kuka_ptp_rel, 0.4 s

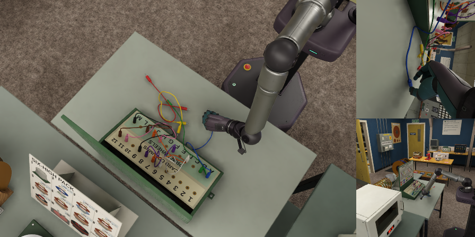R joints -2 75 11 78 102 -73 -92, 537 -109 843, -53 -56 -63, 73 -68 0, 10, tips 15 29 124, 15 65 125, 6 43 74, -10 40 66, -21 39 60. Torso joints 788. Base. Camera 993 70 2192, -25 -20 -95, -60 80 -1

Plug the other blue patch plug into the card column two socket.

PTP_REL {A1 -0.06, A2 0.95, A3 -0.06, A4 -0.70, A5 -0.17, A6 0.13, A7 0.25}
GRIP(10.3)
